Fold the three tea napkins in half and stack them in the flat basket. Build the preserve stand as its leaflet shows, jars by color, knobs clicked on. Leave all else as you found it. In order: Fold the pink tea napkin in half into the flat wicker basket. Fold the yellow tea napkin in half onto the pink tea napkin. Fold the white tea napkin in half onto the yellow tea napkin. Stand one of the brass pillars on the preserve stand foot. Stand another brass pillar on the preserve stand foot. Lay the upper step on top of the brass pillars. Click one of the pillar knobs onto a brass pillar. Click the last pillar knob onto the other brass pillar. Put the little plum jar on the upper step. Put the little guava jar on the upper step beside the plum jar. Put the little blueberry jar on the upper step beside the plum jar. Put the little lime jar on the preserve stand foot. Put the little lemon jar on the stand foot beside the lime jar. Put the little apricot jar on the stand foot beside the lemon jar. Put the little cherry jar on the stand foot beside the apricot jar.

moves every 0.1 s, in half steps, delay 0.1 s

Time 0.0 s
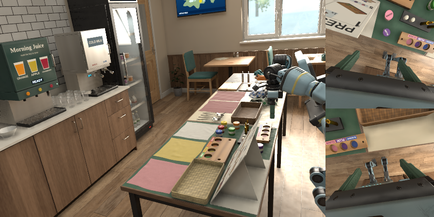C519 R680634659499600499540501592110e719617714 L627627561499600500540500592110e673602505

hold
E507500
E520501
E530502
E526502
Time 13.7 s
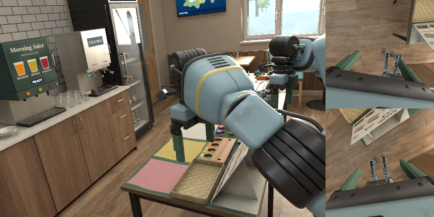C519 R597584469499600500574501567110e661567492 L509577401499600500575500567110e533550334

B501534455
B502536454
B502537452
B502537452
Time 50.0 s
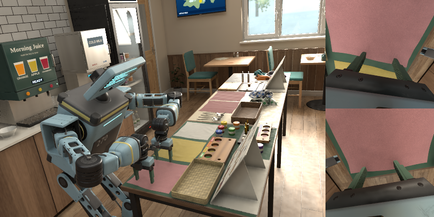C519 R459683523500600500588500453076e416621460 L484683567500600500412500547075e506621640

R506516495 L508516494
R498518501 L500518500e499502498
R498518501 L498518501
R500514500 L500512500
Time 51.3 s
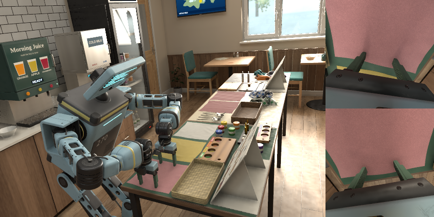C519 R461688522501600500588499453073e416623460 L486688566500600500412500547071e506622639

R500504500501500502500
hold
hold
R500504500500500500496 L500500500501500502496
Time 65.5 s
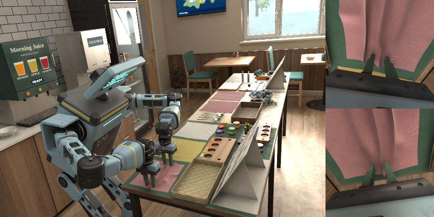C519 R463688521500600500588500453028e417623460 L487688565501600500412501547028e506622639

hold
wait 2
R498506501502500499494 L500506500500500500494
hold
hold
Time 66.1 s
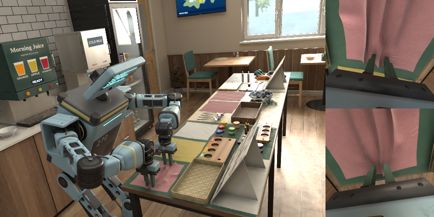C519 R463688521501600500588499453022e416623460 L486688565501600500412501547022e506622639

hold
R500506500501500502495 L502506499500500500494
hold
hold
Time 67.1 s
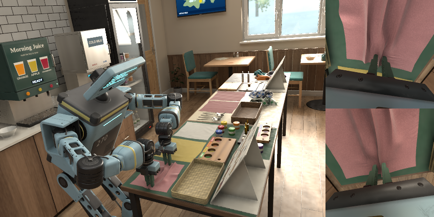C519 R463688521500600500588500453013e416623460 L487688565501600500412501547012e506622639

hold
L500506500500500500500
hold
hold
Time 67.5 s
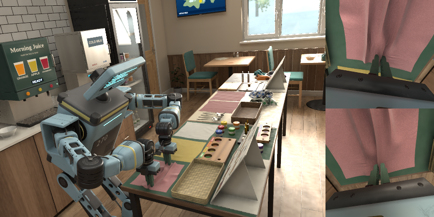C519 R463688521501600500588499453007e416623460 L487688565501600500412501547007e506622639

R498506501501500502500
hold
R498506501501500502505
hold
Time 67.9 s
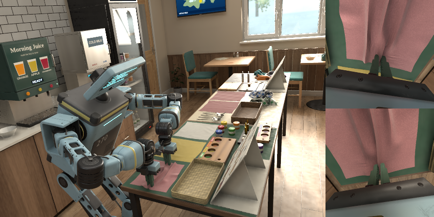C519 R463688521500600500588500453010e416623460 L487688565501600500412501547007e506622639

R502500499500500500500 L500500500
hold
R502502499500500500497
hold
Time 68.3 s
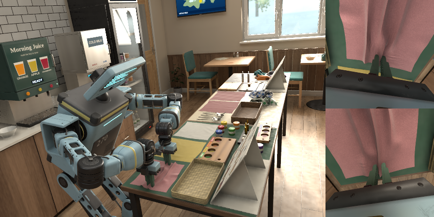C519 R464688520500600500588500453008e417623460 L487688565501600500412501547007e506622639

hold
R500490500500500500493 L502492499500500500493
R498480501 L500480500
R500468500 L500466500
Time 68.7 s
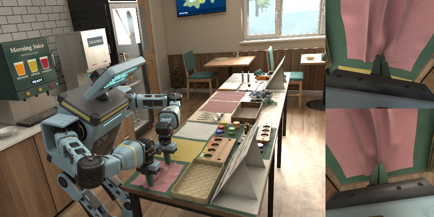C519 R464686521500600500588500453002e416622460 L487686565501600500412501547002e506621639

R499460498 L501460502
R499456498 L501458502
R500458500 L502458499
R500458500 L502458499
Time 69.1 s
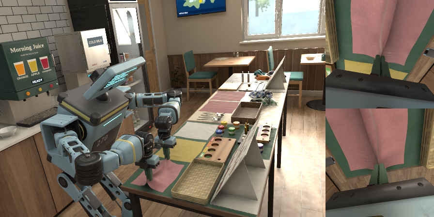C519 R463676520500600500588500453002e416617460 L487677565501600500412501547002e506617640

R501458497 L502458499
R503458497499500498500 L502458499499500498500
R504458498497500495500e499470498 L504458498498500496500e498470501
R504458498497500493500 L505458497497500495500
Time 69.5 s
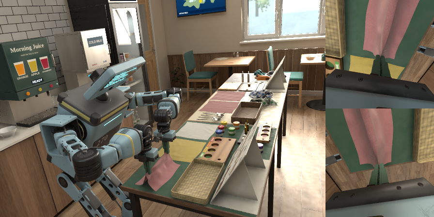C519 R464667520502600499588498453002e416612459 L487667565502600499412502547002e506611640

R504458498495500494500 L505458497497500493500
R505458497496500495500 L505458497497500493500
R507458497497500495500 L505458497497500495500
R506458495497500493500 L505458496497500495500
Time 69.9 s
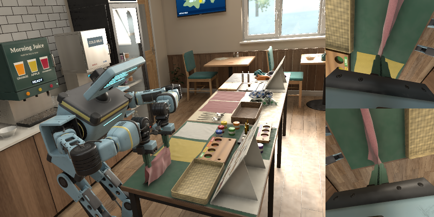C519 R465657520507600496588492453002e416607459 L488658565507600497412508547002e506606640

R503460497497500493500 L505458496497500493500
R505462497497500495500 L505462497497500493500
R505468497497500495500 L504468498497500495500
R504476498 L504476498498500496500
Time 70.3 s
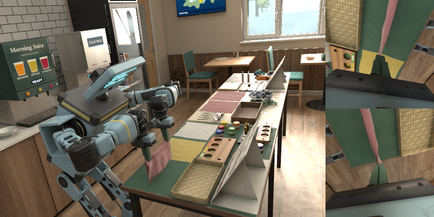C519 R466649519512599494588487453002e415603460 L489649564512599494412513547002e505602640

R502482499499500498500 L502484499
L502492499499500498500
hold
hold
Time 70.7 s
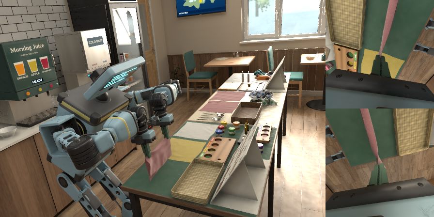C519 R466647519512599494587486454002e415602460 L490647564513599494413514547002e505600640

hold
R500500500
hold
hold
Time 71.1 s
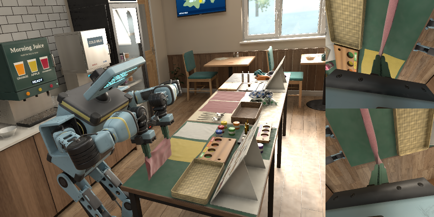C519 R466647519512599494587486454002e415602460 L490647564513599494413514547002e505600640

hold
hold
hold
hold
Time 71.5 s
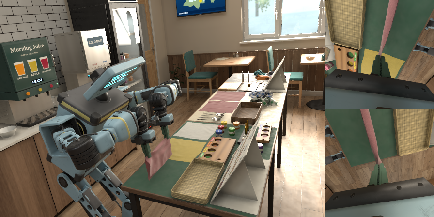C519 R466647519512599494587486454002e415602460 L490647564513599494413514547002e505600640

hold
hold
hold
hold
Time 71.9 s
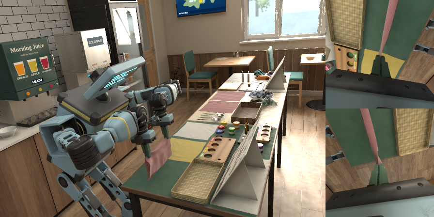C519 R466647519512599494587486454002e415602460 L490647564513599494413514546002e505600640

hold
hold
hold
hold
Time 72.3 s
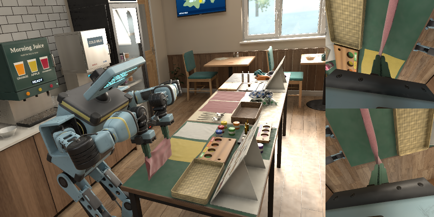C519 R466647519512599494587486454002e415602460 L490647564513599494413514546002e505600640

hold
hold
hold
R515496493497500497500 L515496493499500498500
R529494487496500495500e504490505 L529494487496500495500e497490499
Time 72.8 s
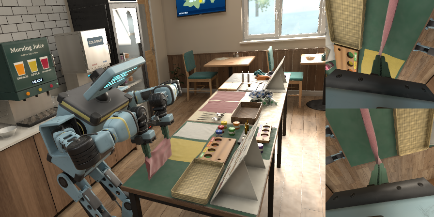C519 R467647518513599493587485454002e415601460 L491647563513599494413515546002e505600640

R544492480497500493500 L544490480495500494500
R554488475495500489500 L554488475496500491500
R558490473493500490500 L557490471496500491500
R560492472493500490500 L559492471493500490500
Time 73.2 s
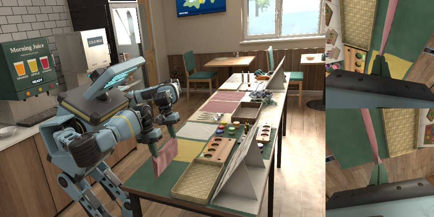C519 R478644513519598489586478454002e417600462 L502644558519598490414521546002e505599639

R557494471496500491500 L557494471494500492500
R557496471496500491500 L556496470497500493500
R557498471497500493500e510498508 L556500470497500493500
R556500470497500493500e513496509 L556500470496500491500e497498484
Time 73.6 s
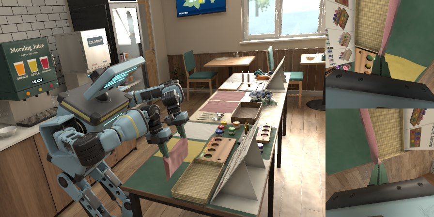C519 R491643507525596486585472455002e420601464 L514644552524596487415527545002e505600635

R557498471497500493500e514500511 L558500469494500492500e497496479
R556500470497500493500e517502512 L558498469495500494500
R556502470497500493500 L557502471497500493500
R556500470496500491500 L556500470496500491500
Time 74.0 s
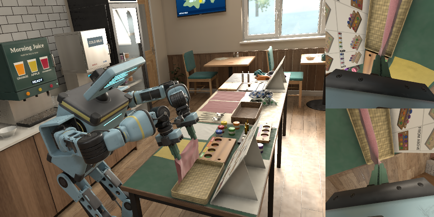C519 R504643500529594484583467456002e424601466 L527644545529594484417533544002e504600630

R556500470494500492500 L556500470497500493500
R557498471495500494500 L556498470497500493500
R557500471497500493500 L556498468494500492500
R556502470497500493500 L556502470495500494500
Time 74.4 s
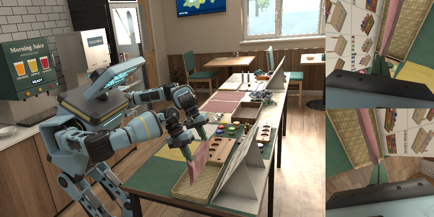C519 R516643493534592481581461457002e428602471 L540643538534592482418538543002e503602622

R553508471497500493500e521500521 L553508471497500493500
R546514476497500495500e518502520 L546516475497500493500
R534524484498498496500e516516515 L534526482
R523536487e510524508 L524536489
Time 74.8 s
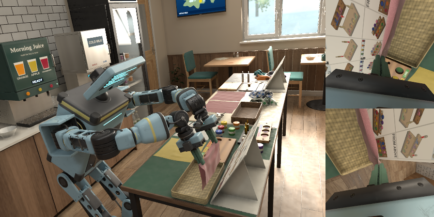C519 R526647488537591480580458458002e433604475 L550647533537591480420542543002e501605615

R514530491499500498500e503516503 L514528491
R506516495 L506516495
R502506499 L502508499
hold
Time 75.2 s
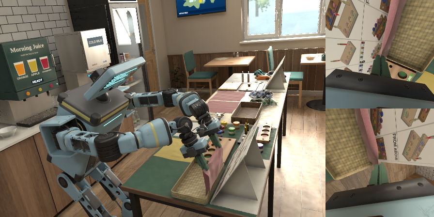C519 R528651487538590479580457458002e434606476 L552651532537591480420542542002e500607613

L500500500
hold
hold
hold
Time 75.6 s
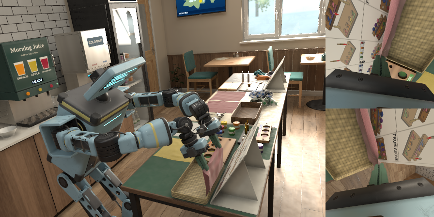C519 R528651487538590479580457458002e434606476 L552652532537591480420542542002e500607613

hold
hold
hold
hold
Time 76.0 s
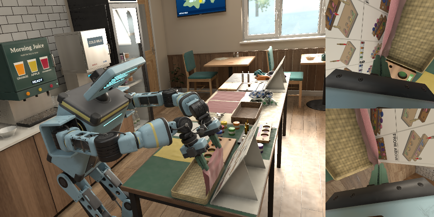C519 R528651487538590480580457458002e434606476 L552652532537591480420542542002e500607613

hold
hold
R495504503 L495504503
R488508508 L487508506
R483512510 L483512510
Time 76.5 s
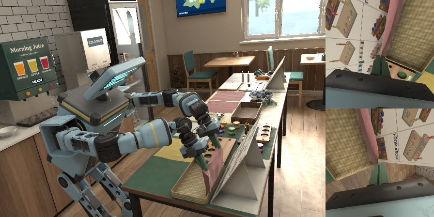C519 R527652488538590479580457458002e433607475 L551652532537591480420542542002e501608615

R478516510 L479514512e508498518
R477518513 L479518512
R479520512 L478520510
R478522510 L479524512
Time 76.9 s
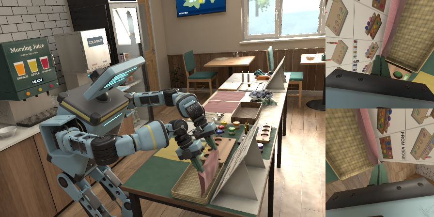C519 R522656490538590479580457458002e430608472 L546656535538590480420543542002e503608619

R480522509 L479520512
R480522509 L481520511
R479522512 L481522511
R479522512 L479522512
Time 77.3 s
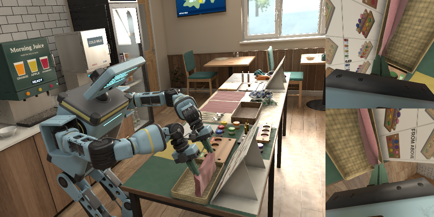C519 R518661492538590479580457458002e428610469 L542661537537591480420543542002e504610623

R481520511 L479520512
R481520511 L480520509
R478520510 L481522511
R478522510 L479522512
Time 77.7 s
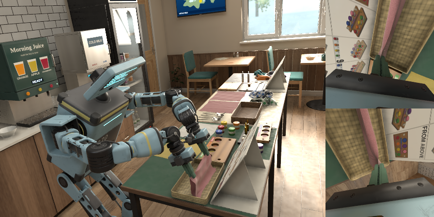C519 R513665495538590479580457458002e426613467 L537665540537591480420543542002e505613627

R480522509 L478522510
R481522511 L481522511e502502510
R481522511 L481522511
R480522509e493502494 L480520509
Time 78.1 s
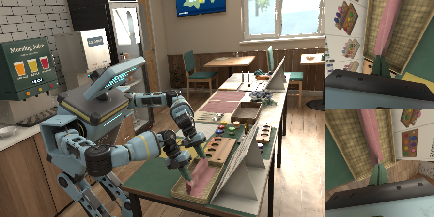C519 R509670497538590479580457458002e424615466 L533670542538590480420543542002e505614629

R480522509 L480522509
R481522511 L483522510
R481524511 L481524511
R483522510 L483524510
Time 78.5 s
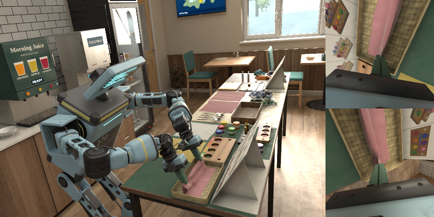C519 R505675499538590479580457458002e423616465 L528675544538590480420543542002e505616631

R483522510 L482524508
R484522508 L484520508
R485518507 L486518509
R489514505 L490514507
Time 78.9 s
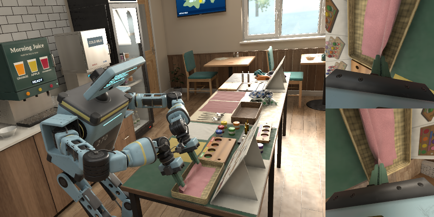C519 R501680501538590479580457458002e422619464 L525680546537591480420542542002e506619633

R495510503 L493508503
L496504502
hold
R498500501
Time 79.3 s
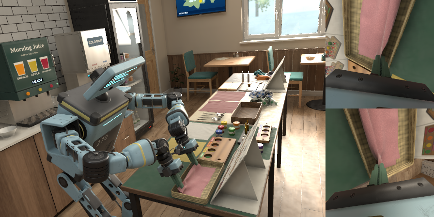C519 R500681501538590479580457458002e421620464 L524681547538591480420543542002e506619633

hold
R500500500
hold
R499502503504500505500 L498502501503500505500
R497506503508500512500 L496506502506500513500
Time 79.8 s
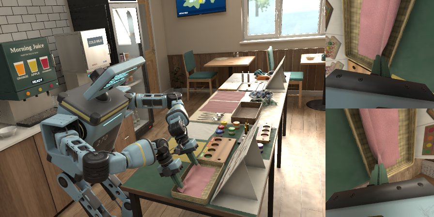C519 R500681502537591480580458458002e421620464 L524681547537591480420542543002e506619633

R496510502508500516500 L496510502508500516500
R495510503508500518500 L495512503510500517500
R495510503510500517500 L495510503510500517500
R495510503509500516500 L495508503509500516500
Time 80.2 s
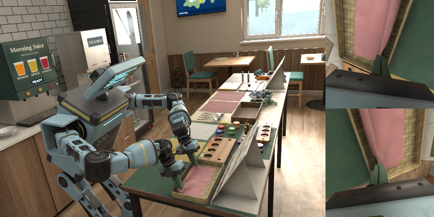C519 R499683502526596486584471455002e423620465 L523683547525596486415529545002e505620630

R496506502506500513500 L496506502506500513500
R498502501 L498504501
hold
hold
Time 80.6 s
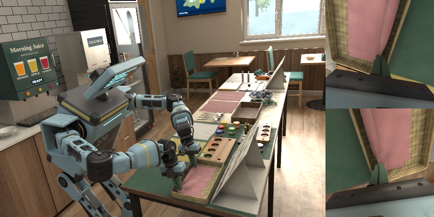C519 R498684503519598490586479454002e424621466 L522684548518598490414521546002e505621629

R501500497500500500513 L500500500500500500513
R506500495 L505500497
R509500496 L511498495
R507498497
